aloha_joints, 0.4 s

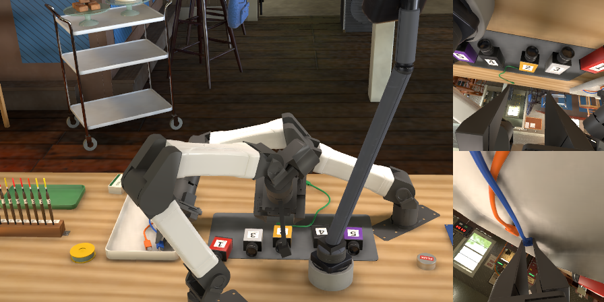R joints 55 67 34 56 43 -110, 330 258 841, -45 63 -63, -26 -77 -59, 15. L joints 93 -26 134 41 125 42, 122 51 930, 55 -45 -70, 65 76 2, 62. Camera -872 801 1745, 76 -47 -45, -54 -84 -4
[1.618, -0.460, 2.340, 0.715, 2.180, 0.731, 0.82, 0.964, 1.170, 0.595, 0.986, 0.749, -1.913, 0.20]

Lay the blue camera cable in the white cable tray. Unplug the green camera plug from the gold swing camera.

[1.618, -0.460, 2.340, 0.715, 2.180, 0.731, 0.82, 0.964, 1.195, 0.527, 1.015, 0.747, -1.917, 0.42]
